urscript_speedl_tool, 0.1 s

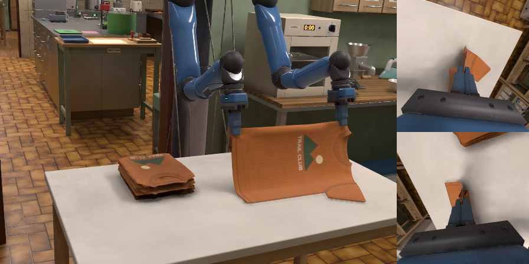R 146 452 1451, 11 97 -23, -41 26 88, 5. L 550 452 1637, 11 97 -23, 41 -26 -88, 4. Base. Camera 642, 2 30 95, 100 -6 0

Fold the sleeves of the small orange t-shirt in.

speedl(in_tool([-0.003, 0.041, 0.024, 0.07, 0.03, -0.01]), a=5) # right
rq_move(251) # right
speedl(in_tool([-0.002, -0.042, 0.024, -0.07, -0.04, 0.00]), a=5) # left
rq_move(250) # left
set_base([0.000, 0.000, 0.00])
